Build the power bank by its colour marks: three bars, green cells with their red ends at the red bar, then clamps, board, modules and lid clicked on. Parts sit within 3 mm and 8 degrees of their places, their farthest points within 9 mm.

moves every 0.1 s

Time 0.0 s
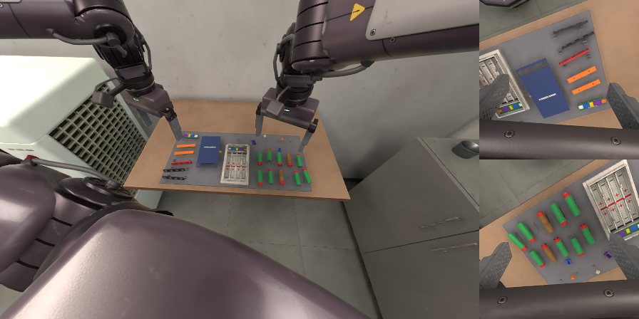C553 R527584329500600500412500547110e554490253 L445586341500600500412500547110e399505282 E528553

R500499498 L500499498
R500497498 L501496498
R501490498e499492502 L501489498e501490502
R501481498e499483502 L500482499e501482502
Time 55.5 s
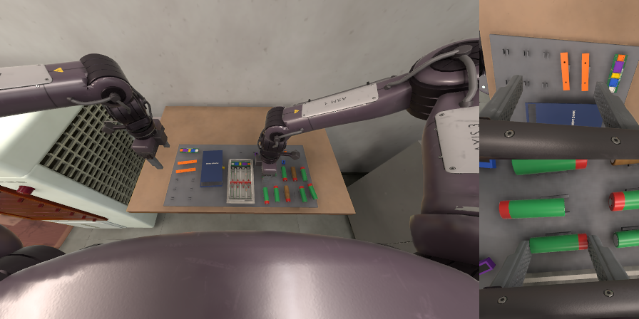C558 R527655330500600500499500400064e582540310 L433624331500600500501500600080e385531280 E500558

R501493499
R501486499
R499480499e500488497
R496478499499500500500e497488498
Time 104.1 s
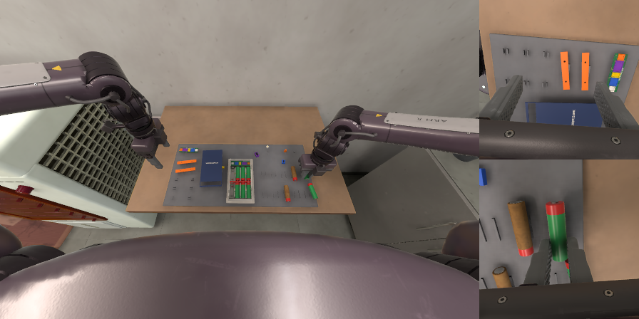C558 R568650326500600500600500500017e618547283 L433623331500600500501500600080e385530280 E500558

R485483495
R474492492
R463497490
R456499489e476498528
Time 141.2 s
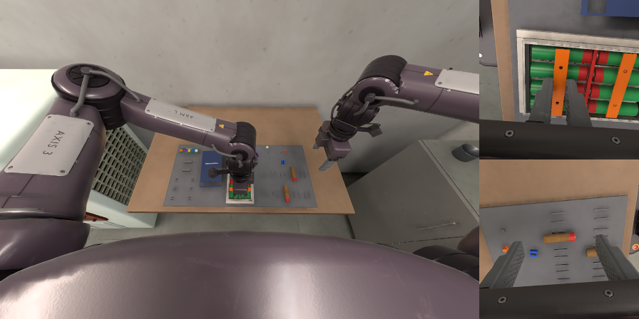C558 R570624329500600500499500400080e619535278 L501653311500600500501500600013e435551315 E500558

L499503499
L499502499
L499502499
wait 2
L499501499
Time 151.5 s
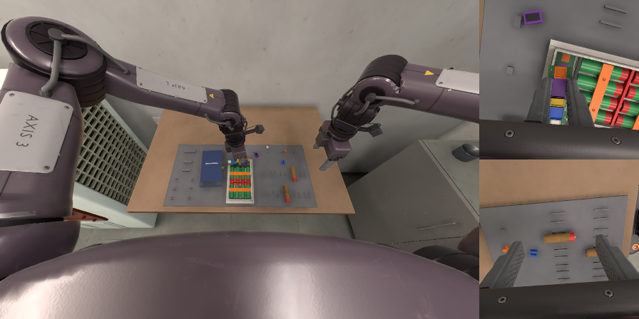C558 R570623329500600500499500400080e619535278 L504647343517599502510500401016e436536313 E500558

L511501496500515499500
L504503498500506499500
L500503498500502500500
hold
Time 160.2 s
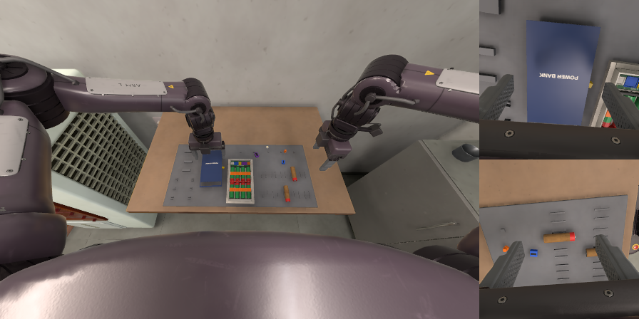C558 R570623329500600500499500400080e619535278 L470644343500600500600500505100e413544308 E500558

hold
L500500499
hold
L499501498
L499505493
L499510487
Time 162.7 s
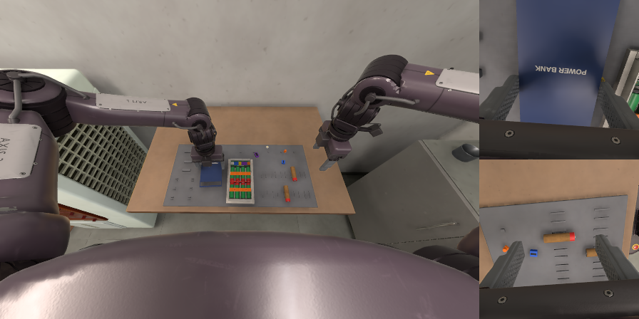C558 R570623329500600500499500400080e619535278 L470653336500600500600500505088e412549308 E500558

L497481499500498500500
L495481498500494500500
L490487496500487500500
L484495494500480500500
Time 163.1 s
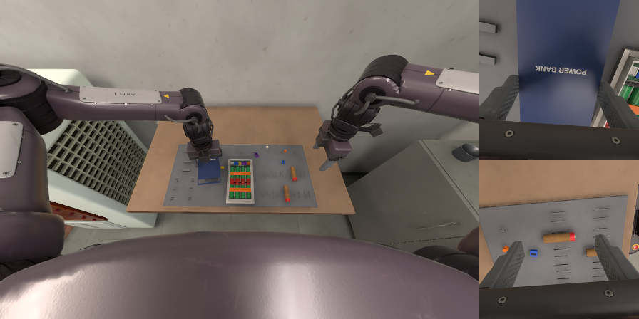C558 R570623329500600500499500400080e619535278 L468646336500600500599500516088e408546306 E500558

L479499494500474500500
L475500493500469500500e480503488
L474500493500467500500e481502487
L474499493500467500500e481503486
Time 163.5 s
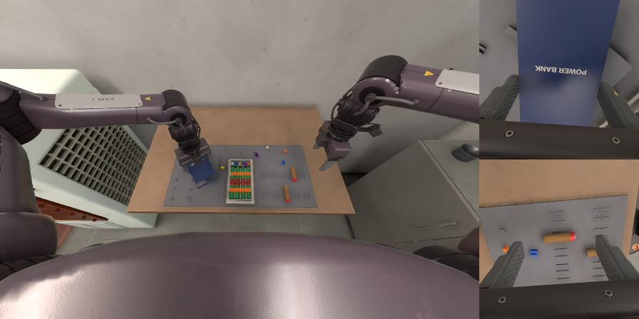C558 R570623329500600500499500400080e619535278 L458646333500600500582500558088e399547300 E500558

L474499492500467500500e482506485
L475499492500467500500e483504485
L475500492500467500500
L475499493500468500500
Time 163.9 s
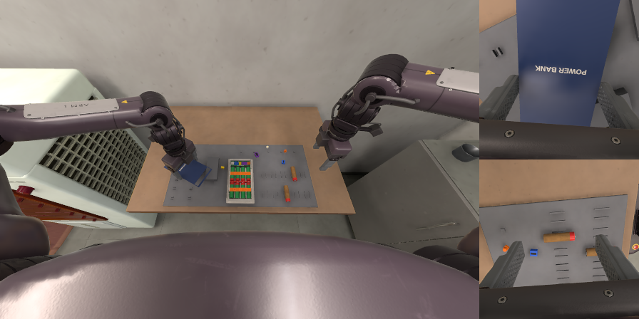C558 R570623329500600500499500400080e619535278 L447646330500600500542500591088e390549292 E500558

L477500493500471501500
L481500495500475501500
L487500496500482500500
L492499497500489500500
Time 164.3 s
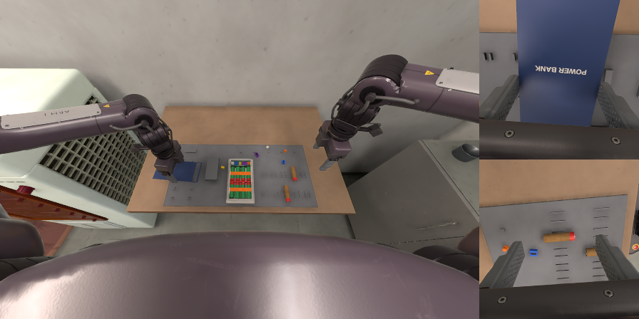C558 R571623329500600500499500400080e620535278 L439646328500600500506500600088e385551286 E500558

L496499498500495500500
hold
hold
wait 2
L501499499
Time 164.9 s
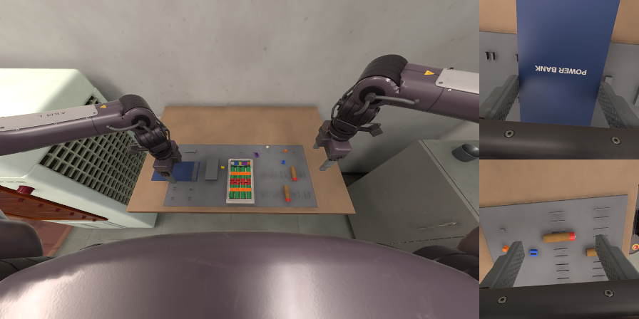C558 R570623329500600500499500400080e619535278 L438646328500600500501500600088e384551285 E500558

L501498499
hold
hold
hold
R495499500500495500460
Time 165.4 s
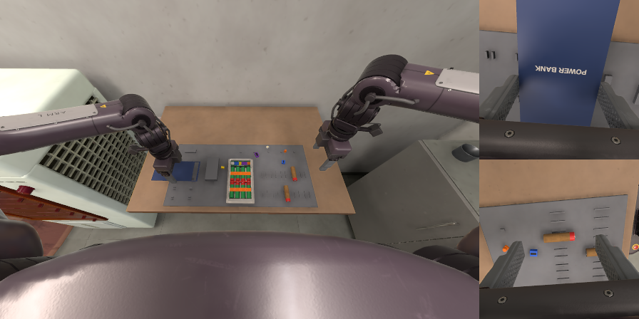C558 R570623329500600500499500400080e619535278 L438646328500600500501500600088e384551285 E500558

R488499500500489500460
R478500501500479500460
R469500502500471500500
R462499503500464500460e476488526
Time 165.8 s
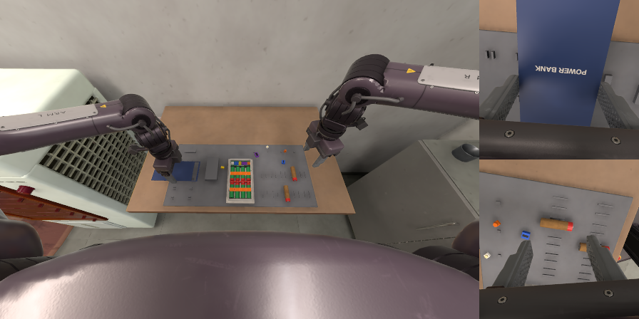C558 R561623330500600500530500404053e614533284 L438646328500600500501500600088e384551285 E500558

R458499503500460500461e472487527
R458499503500460500500e471490526
R459499503500460501500e469491524
R459499503500459501500
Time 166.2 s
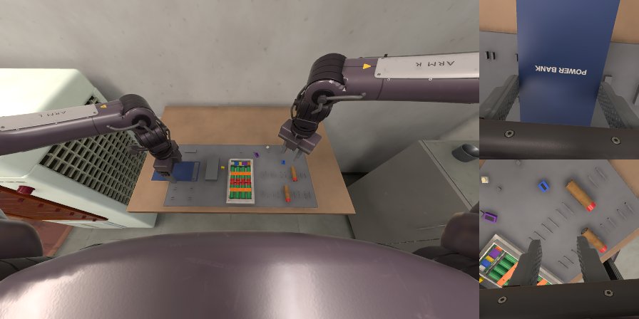C558 R543623332500600500580500440032e602528295 L438646328500600500501500600088e385551285 E500558

R459499503500459500500
R458499503500459500500
R458500503501458501500e461493516
R458503503500459501500e460493514
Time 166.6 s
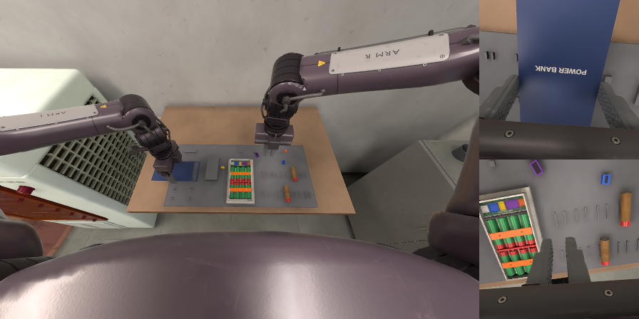C558 R524623334500600500600500500014e585524304 L438646328500600500501500600088e385551285 E500558

R460507503500460501500
R460515503500459501500 L501499499
R459523503501459500500
R459526503501459500500
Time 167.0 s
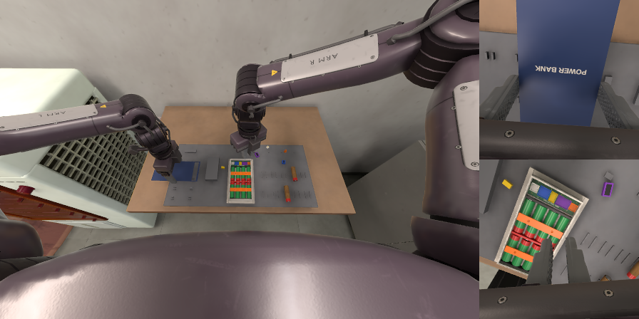C558 R505630336501600500581500559014e566525310 L438646328500600500501500600088e385551285 E500558

R461528503500460501500
R463528503500462501500e453514503
R466529503500465501500
R474526502501474501500e467521501
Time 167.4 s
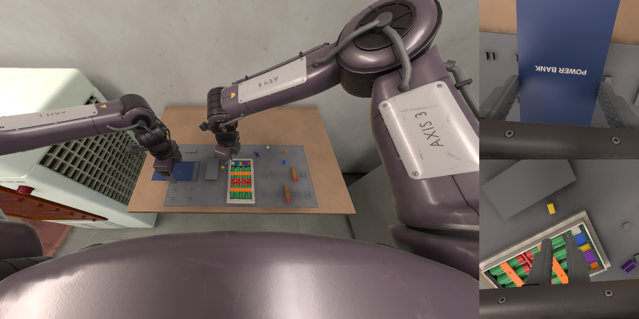C558 R488643338500600499534501594014e546531311 L438646328500600500501500600088e385551285 E500558

R484522500501483501500e481525503
R494516500501491500500e492520503
R500509499e497513502
R502503499
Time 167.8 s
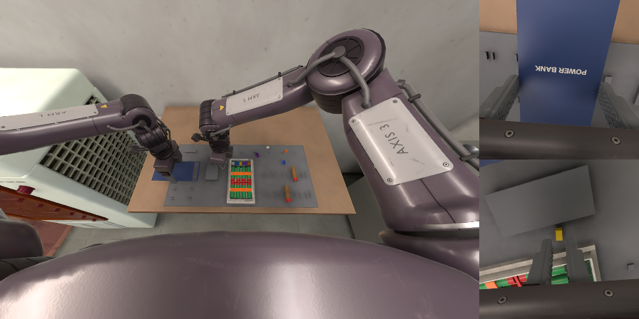C558 R483651338500600500518500598014e541539312 L439646328500600500501500600088e385551285 E500558

hold
hold
hold
hold
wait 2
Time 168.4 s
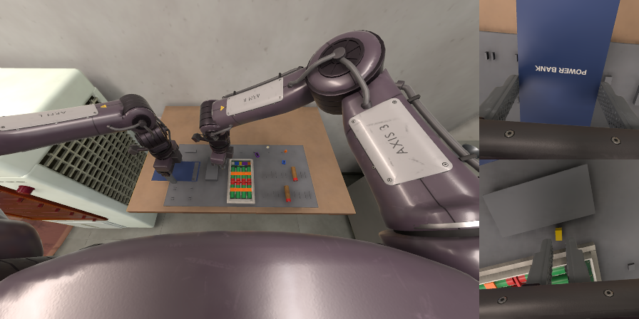C558 R484651338500600500519500598014e541539312 L438646328500600500501500600088e385551285 E500558

R503499499
hold
hold
hold
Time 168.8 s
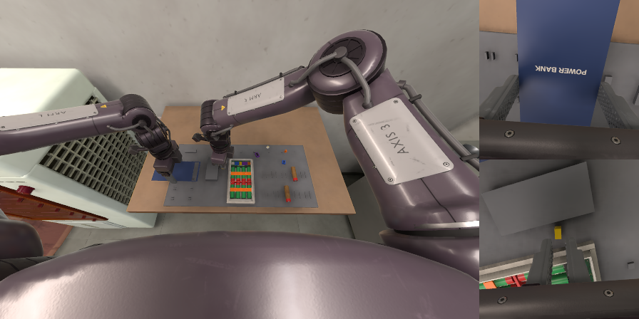C558 R484651338500600500519500598014e542539312 L438646328500600500501500600088e385551285 E500558

R501500499500503500503
R501500500500505500500e502509502
R501503500e501512502
R501507500e501512502
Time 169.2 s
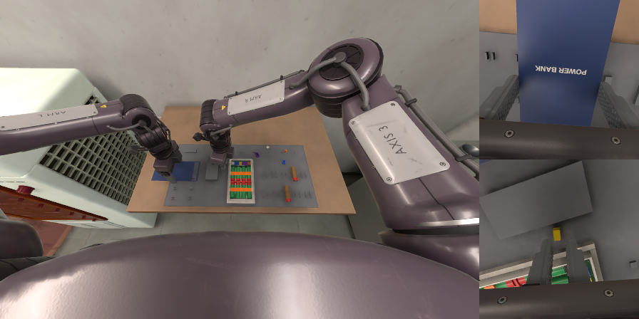C558 R484652339500600500523500597017e542541313 L438646328500600500501500600088e385551285 E500558

R501508499
R501508499
R501507498
R501505499500500501500
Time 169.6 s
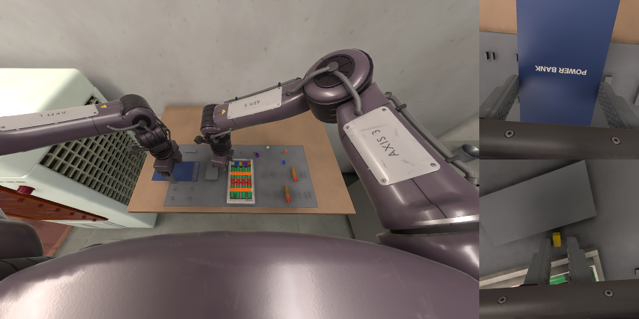C558 R484656338500600500523500597017e542545313 L438646328500600500501500600088e385551285 E500558

hold
hold
R501499498500500500489
hold
hold
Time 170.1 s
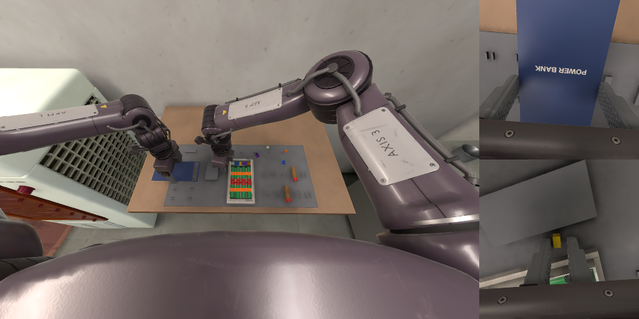C558 R484657338500600500523500597012e542546313 L438646328500600500501500600088e385551285 E500558

hold
hold
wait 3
R501494499
R501487499500501500500
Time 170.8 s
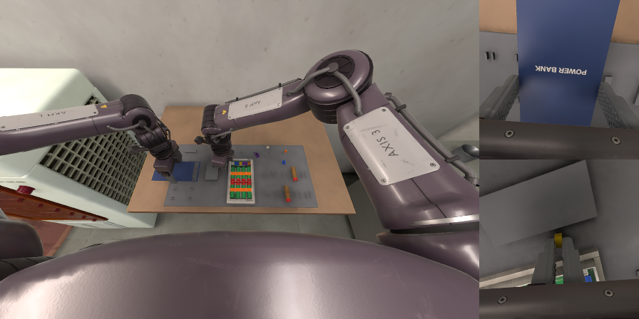C558 R484656338500600500523500597007e542545313 L438646328500600500501500600088e385551285 E500558

R502479499500502500500
R503476499500504500500
R507484500500511500500
R510493500500519500500
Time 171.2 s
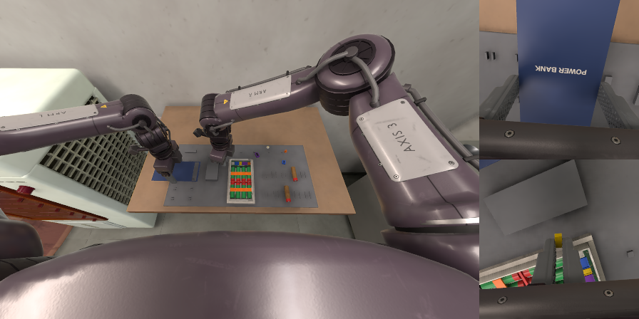C558 R485647339500600500532500595007e546540313 L438646328500600500501500600088e385551285 E500558

R513498500500526500500
R515499501500530500500
R516500501500533500500
R517500501500534500500
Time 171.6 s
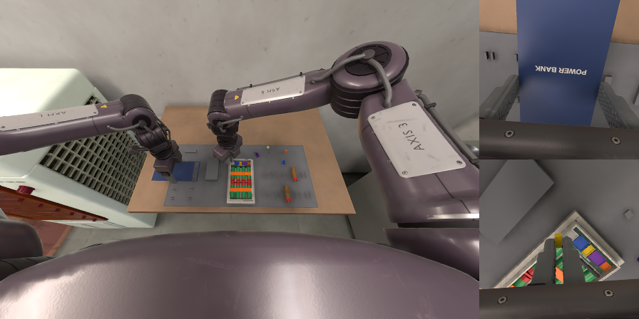C558 R491647339500600500570500571007e553543314 L438646328500600500501500600088e385551285 E500558

R516499501500534500500
R516499501500533500500
R516500500500532500500
R514500501500530500500e512505500
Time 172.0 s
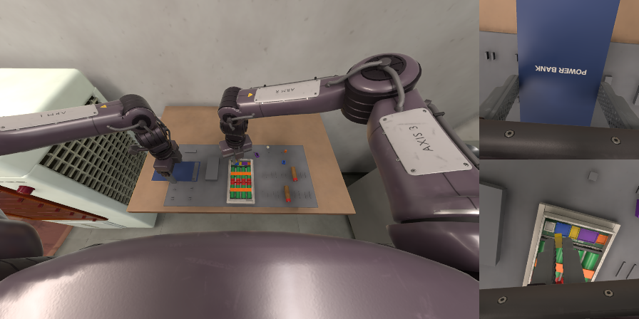C558 R498647340500600500596500528007e561547315 L438646328500600500501500600088e385551285 E500558

R512501500500524500500
R508502499500517500500
R505505499500510500500
R503508500
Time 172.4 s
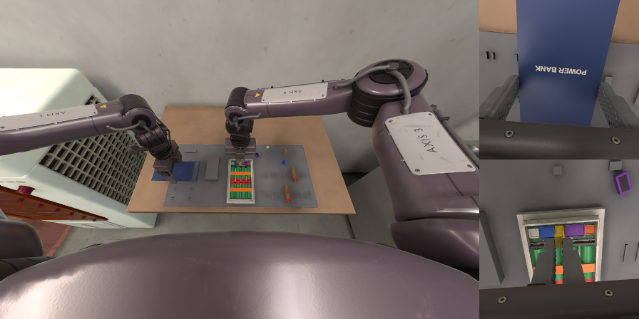C558 R501648341500600500600500500007e564549315 L438646328500600500501500600088e385551285 E500558

R502506499
R501501498500500500500
R500499499
hold
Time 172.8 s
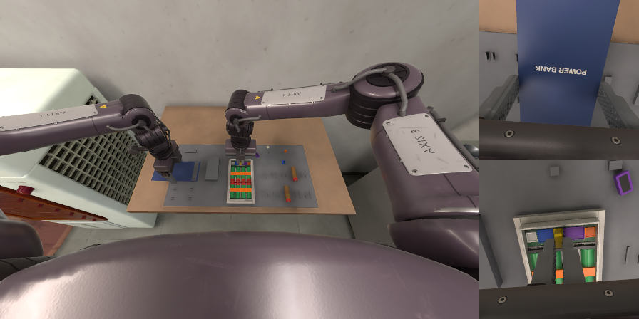C558 R501650341500600500600500499007e564550315 L438646328500600500501500600088e385551285 E500558

hold
R502502499
R502504499
R501504499
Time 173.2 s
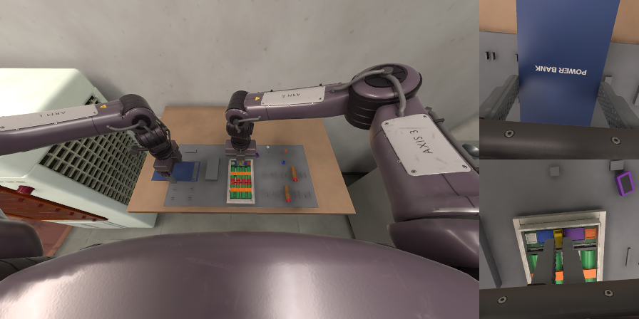C558 R502651341500600500600500499007e564551315 L438646328500600500501500600088e385551285 E500558

R501503499
R501503499
R501502499500500500505
hold
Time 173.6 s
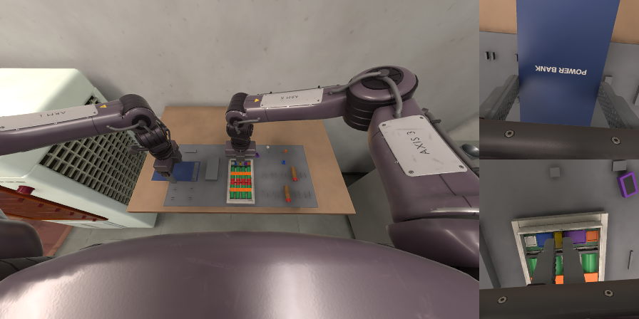C558 R501653341500600500600500499007e563552315 L438646328500600500501500600088e385551285 E500558

hold
hold
hold
hold
R501496498
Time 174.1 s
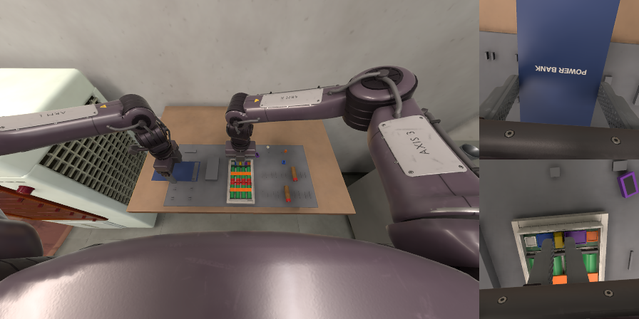C558 R501653341500600500600500499012e563552315 L438646328500600500501500600088e385551285 E500558

R501494499
R501495501
R501498503
R501499502
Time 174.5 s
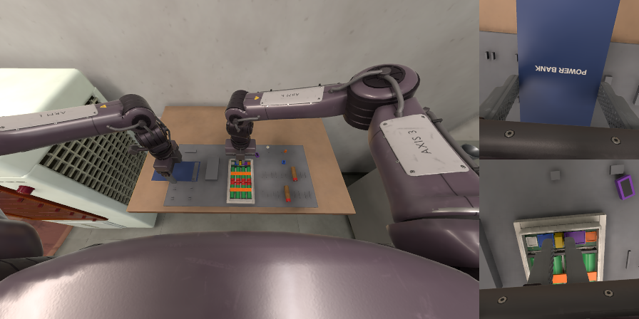C558 R501651342500600500600500499012e563551315 L438646328500600500501500600088e385551285 E500558

hold
hold
R501499499501500500488
hold
hold
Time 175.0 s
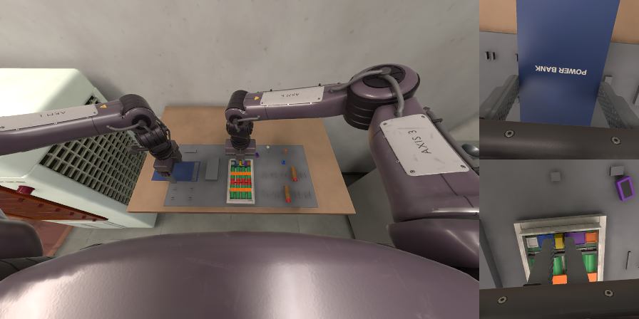C558 R501651342500600500600500499008e563551315 L438646328500600500501500600088e385551285 E500558

hold
hold
hold
R501501499
R501503499
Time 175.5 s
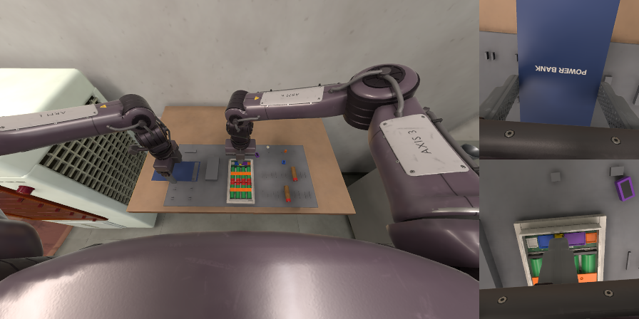C558 R501652342500600500600500499000e563551315 L438646328500600500501500600088e385551285 E500558

R501503498
hold
R502501499
hold
hold
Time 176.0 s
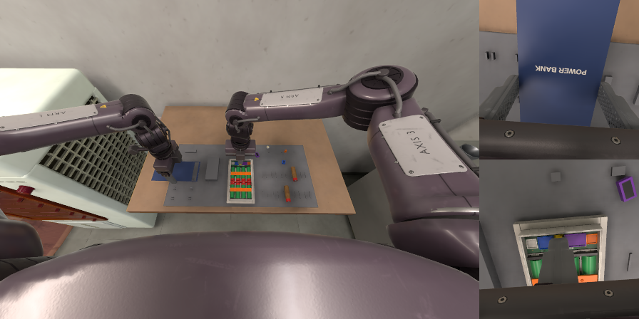C558 R501652342500600500600500499000e563551315 L438646328500600500501500600088e385551285 E500558

R501505499
R501509499
R502513499
R502517499
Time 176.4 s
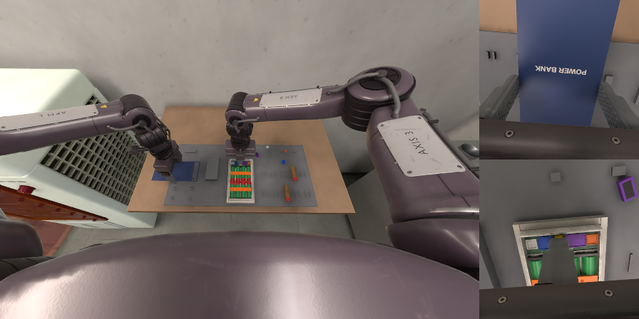C558 R501653343500600501600500499000e563552316 L438646329500600500501500600088e385551286 E500558

R502517499
hold
hold
hold
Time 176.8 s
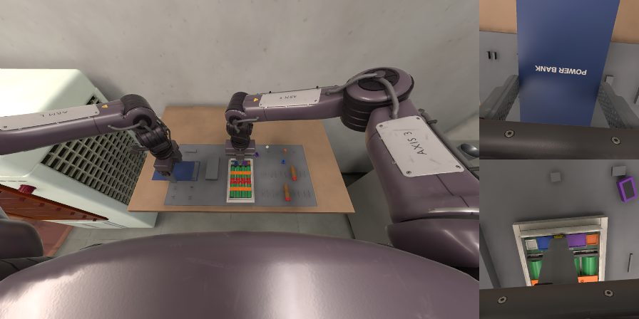C558 R501653344500600501600500499000e562552317 L438646329500600500501500600088e385551287 E500558

R502506499
R502496499499500500519
R502489499
R503484500501499500500
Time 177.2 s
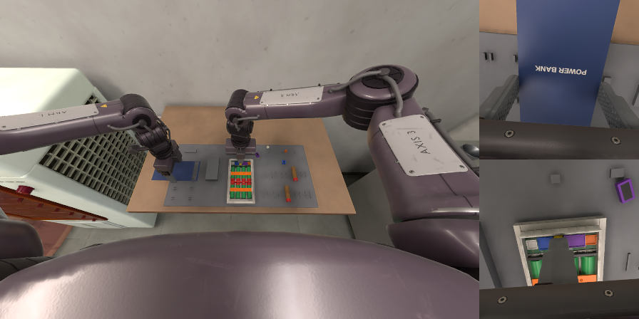C558 R502651342500600499600500499000e564551314 L438646328500600499501501600088e385551285 E500558

R510486503501494500500
R519492509500489500500
R528497518500484501500
R535499525500480501500
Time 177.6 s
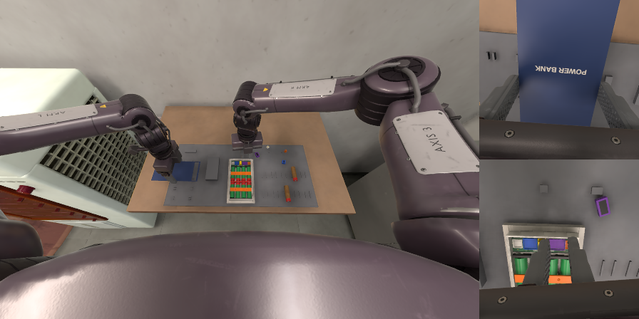C558 R509647348500600500599500515019e569547315 L438646328500600500501500600088e385551285 E500558

R539500526500477500500e512489497
R539499526500476500500
R537499525500477500500
R534500523501479500500
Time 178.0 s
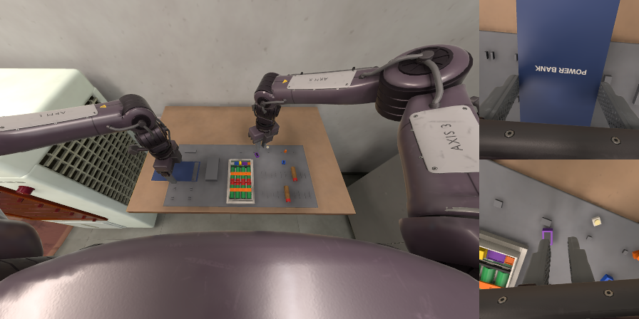C558 R526647359500600499587500549019e573543313 L438646328500600500501500600088e385551285 E500558

R527502517501484500500
R519505512500489500500
R511508506500493500500
R504509501
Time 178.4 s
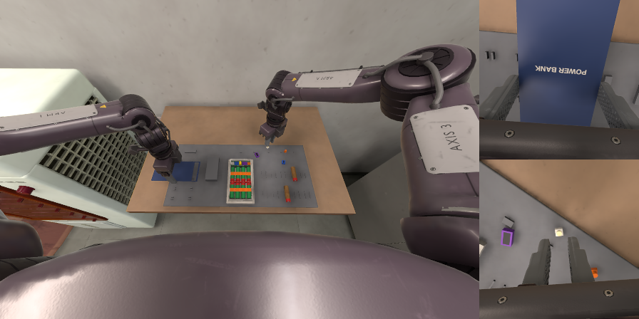C558 R534650366500600500577500564019e574543313 L438646328500600500501500600088e384551285 E500558

R501506499
hold
hold
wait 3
R500499498
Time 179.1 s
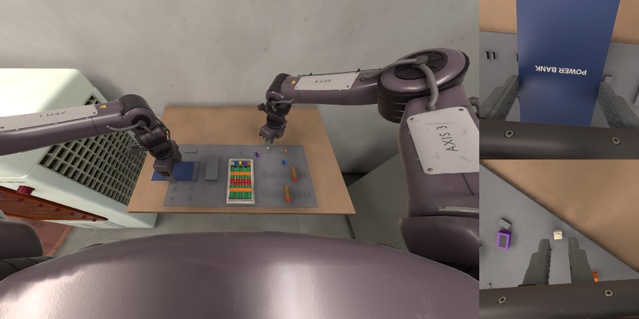C558 R534651366500600500576500565019e574544313 L438646328500600500501500600088e385551285 E500558

hold
hold
hold
R501507498500499500500
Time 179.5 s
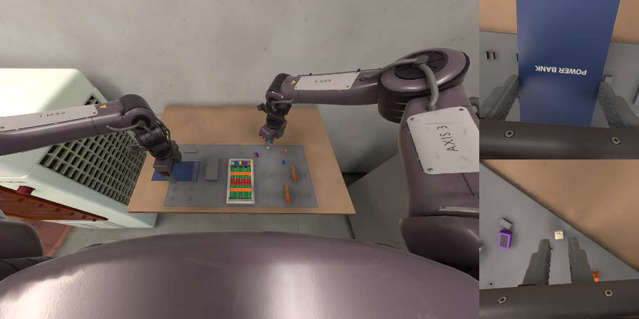C558 R534651366500600500576500565019e574544313 L438646328500600500501500600088e385551285 E500558

R501513498500498500500
R501512498
R501508499500499500500
R501504498
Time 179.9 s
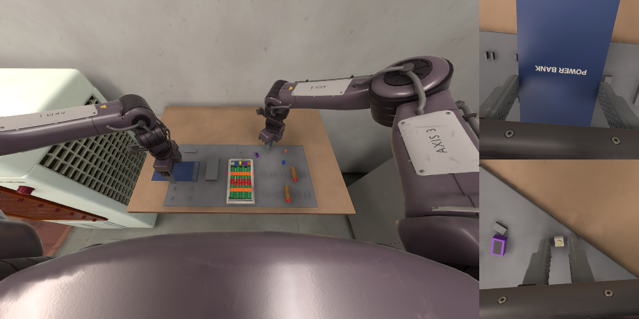C558 R534657365500600500575500566019e573547313 L438646328500600500501500600088e385551285 E500558

R501501498
hold
R501499499501500500481
hold
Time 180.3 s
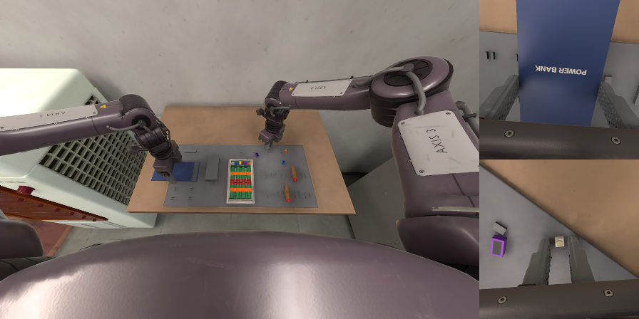C558 R534657365500600500575500566019e573547313 L438646328500600500501500600088e385551285 E500558

R501499499
hold
hold
hold
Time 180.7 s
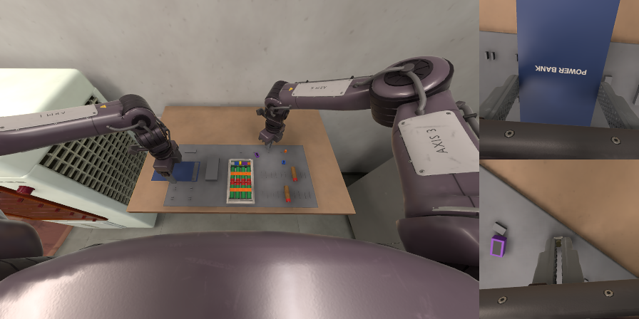C558 R534657365500600500575500566005e573547313 L438646328500600500501500600088e385551285 E500558

hold
hold
R501493499
R500486498
R496480495500497500500
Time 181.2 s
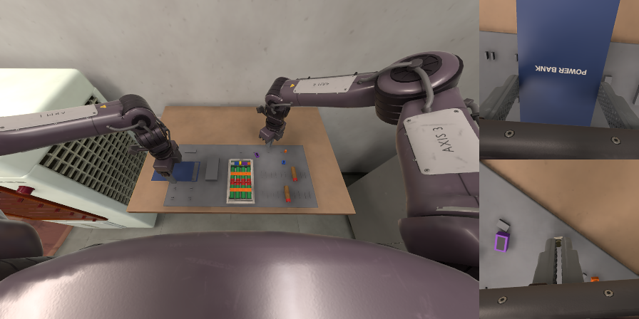C558 R534653365500600500574500567005e574546313 L438646328500600500501500600088e385551285 E500558

R491478492499493500500
R481484488499488500500
R472493483500484500500
R465498479500480500500
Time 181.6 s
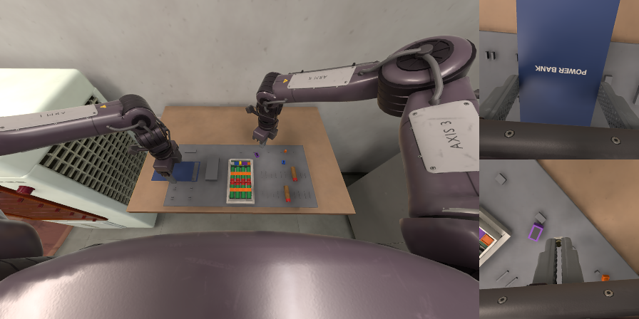C558 R524647360500600500559500581005e571541313 L438646328500600500501500600088e385551285 E500558

R460499476500477500500
R459499474500475500500
R460499475500475501500
R461499476500477501500
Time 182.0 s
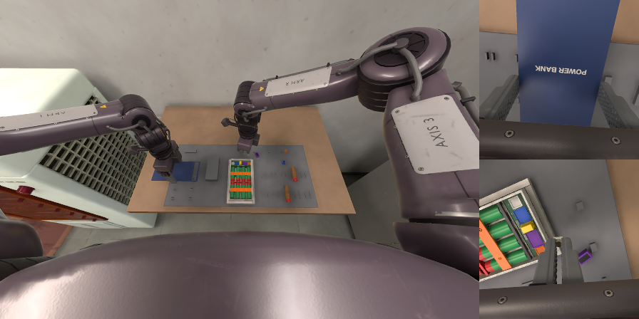C558 R506647349500600500525500597005e562539314 L438646328500600500501500600088e385551285 E500558

R464500477500478501500
R472501482500483500500
R481503488500489500500
R491506493500494501500
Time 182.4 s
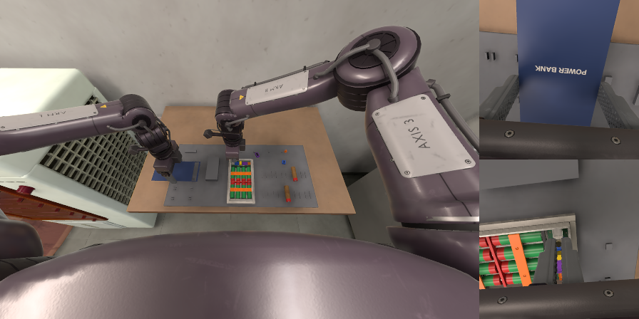C558 R494648342500600500502500600005e552538314 L438646328500600500501500600088e385551285 E500558

R498508497
R501505499
R502501499500500500500
R501499499
